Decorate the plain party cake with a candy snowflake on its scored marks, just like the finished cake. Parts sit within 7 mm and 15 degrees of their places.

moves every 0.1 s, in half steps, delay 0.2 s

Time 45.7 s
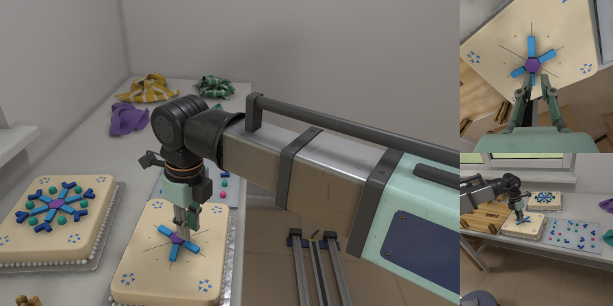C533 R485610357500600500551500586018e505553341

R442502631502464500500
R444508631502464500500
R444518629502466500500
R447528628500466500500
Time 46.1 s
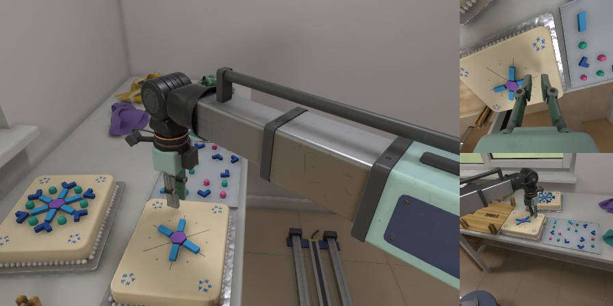C533 R477609377501600499534500594018e495551361

R452544613500468500500
R460556594500472500500
R472562564502478502500
R484558538502486502500
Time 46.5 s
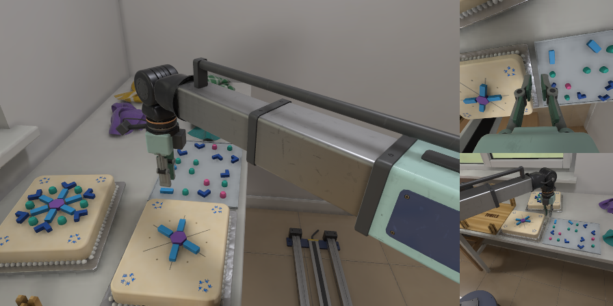C533 R468613397501600500515500599018e485555380

R493542515
R497526505500496500500
R500512502
hold
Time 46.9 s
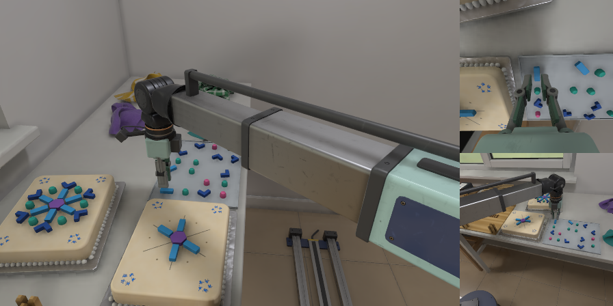C533 R464622406500600500505500600018e482563388

R500502500
hold
hold
hold
R500514500
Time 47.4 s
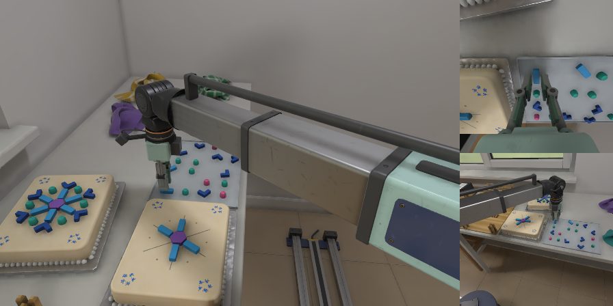C533 R464624406500600500504500600018e482565388

R500528500
R500534500500498500500
R500528500
R500518498
hold
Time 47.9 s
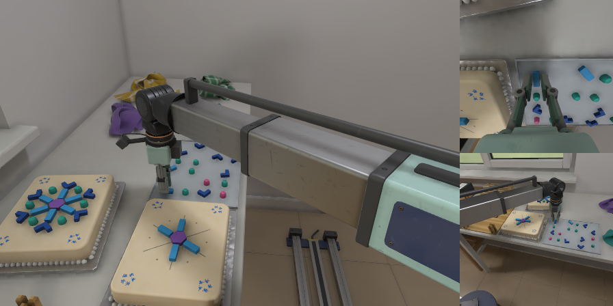C533 R464627406500600500504500600018e482567388

hold
R500502500500500500491
R500502500500500500493
hold
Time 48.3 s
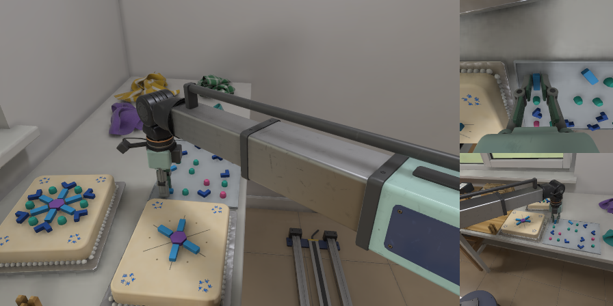C533 R464629406500600500503500600018e482569388

hold
R500498500
R500488500500500500497
R500474500
R501454496500496500500
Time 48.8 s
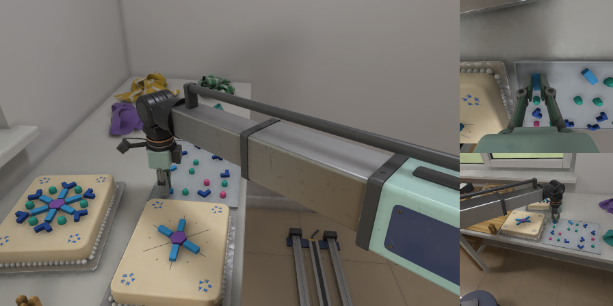C533 R464629406500600500503500600013e482569388

R502440488500492500500
R505430464500484500500
R509426437500478500500
R514434405500472500500
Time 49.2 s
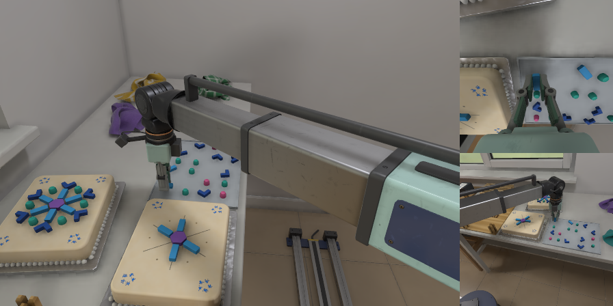C533 R465623405500600500502500600013e482564387

R516448385500470500500
R519464371500468500500
R520476365500468500500
R520486363500466500500
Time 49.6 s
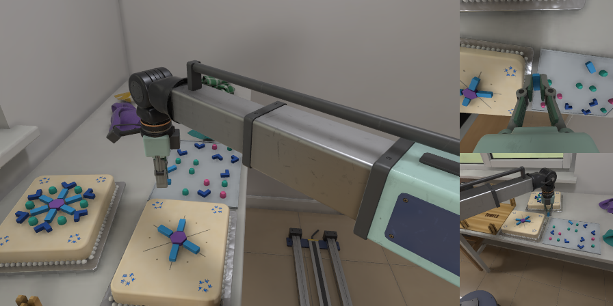C533 R466612392500600500488500599013e485554375

R520490363500468500500
R519498371498470500500
R518502383498472500500
R515512409498480500500
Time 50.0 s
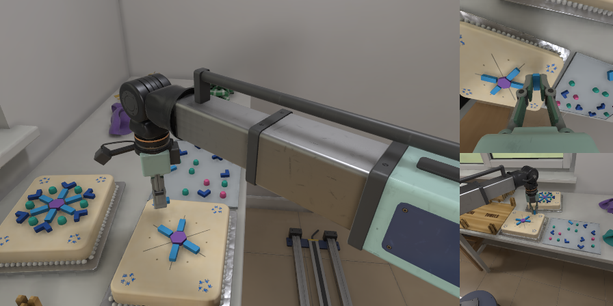C533 R469609370500600501470499595013e489552355

R510518435500486500500
R506520462
R502516482
hold
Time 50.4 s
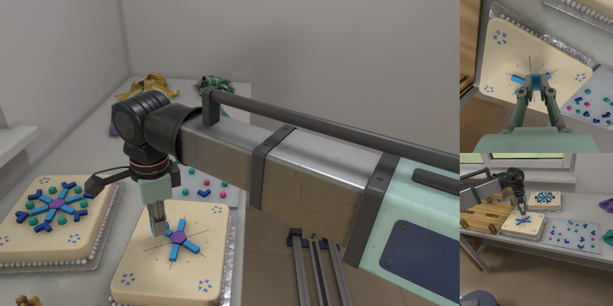C533 R472610354500600500458500591013e492553340

R500504500498500500500
hold
hold
hold
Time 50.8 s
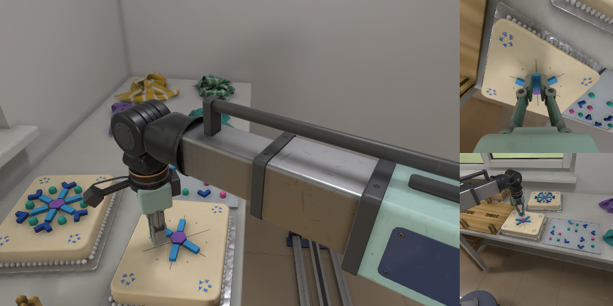C533 R472612352500600500457500590013e493554338

R502512500
R502522500
R502530500
R500528500
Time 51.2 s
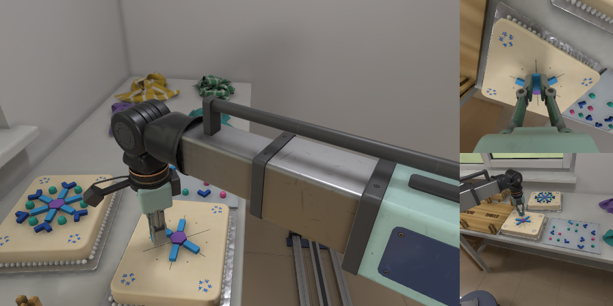C533 R472612352500600500457500590013e492555338

R500522500
R500516500500500500505
hold
hold
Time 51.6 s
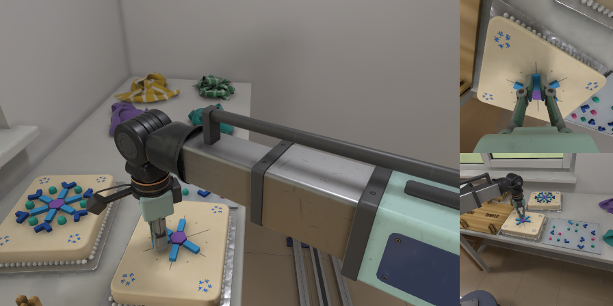C533 R472617352500600500457500590013e493558338

hold
hold
R500498500
R500492500
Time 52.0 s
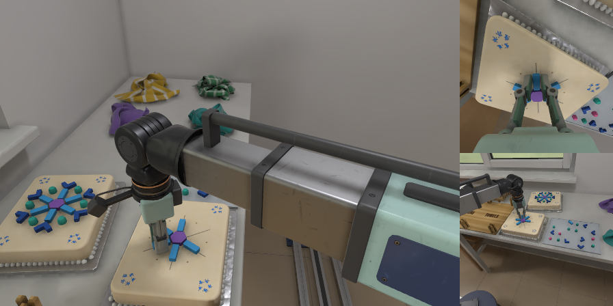C533 R472618352500600500457500590018e493559338

R500482500
R499470504
R497462522500498500500
R495460546500494500500
R491464580500490500500
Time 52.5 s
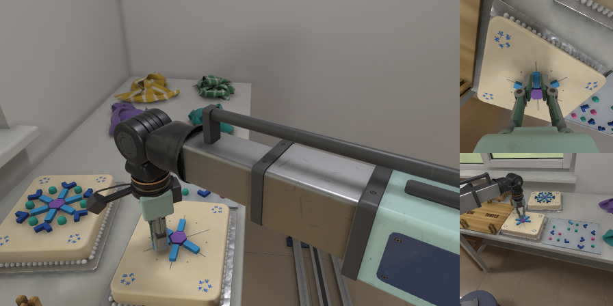C533 R472616352500600500457500590018e493557338

R488474608500488500500
R488484626500486500500
R487490632500486500500
R486496634502486500500
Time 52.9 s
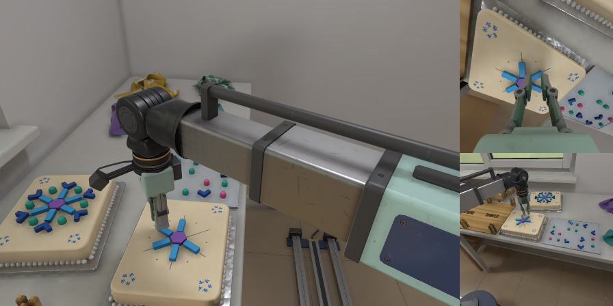C533 R471610363500600500453500588018e491552348

R486498636502486500500
R486502636502486500500
R488504636500486500500
R488508636500486500500
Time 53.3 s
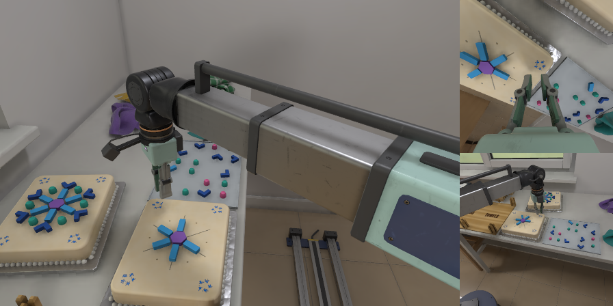C533 R469609384500600500446500584018e488551368

R488514634500484500500
R486520634502484500500
R487528630502486500500
R488540616502488500500
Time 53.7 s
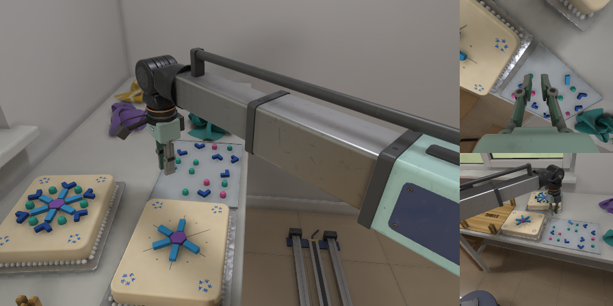C533 R467610406500600499439501579018e484552388

R492550598500488500500
R494556568
R496552540500494500500
R498538518
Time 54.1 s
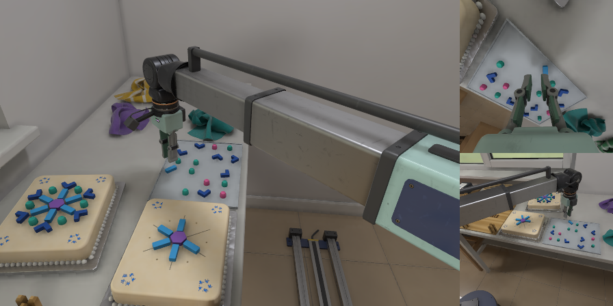C533 R465615426500600500433500575018e482557407

R499524506502498500500
R500514502
hold
R500502500
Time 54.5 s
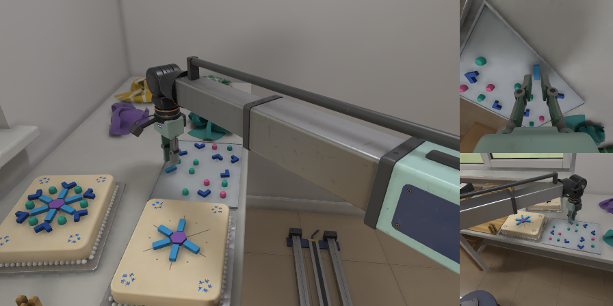C533 R465622431500600500431500573018e481564412

hold
hold
R500514500
R500528500
R500534500
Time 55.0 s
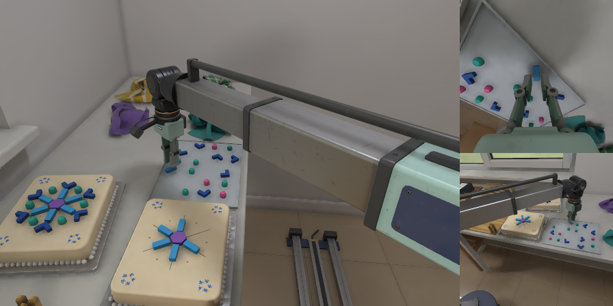C533 R465623431500600500431500573018e481564411

R500528500
hold
R500508500
hold
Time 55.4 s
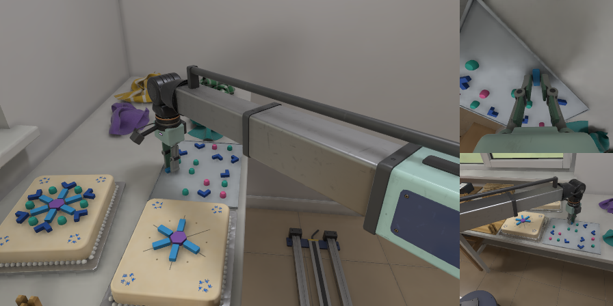C533 R465628431500600500431500573018e481568411

R500502500500500500493
hold
hold
hold
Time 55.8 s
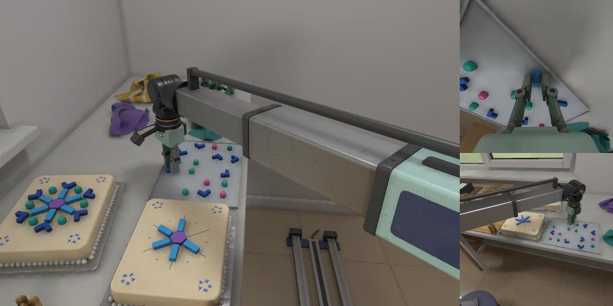C533 R465629431500600500431500573013e481569411

R500498500
R500488500500500500497
R500474500
R501456496500502500500
R505442487500506500500
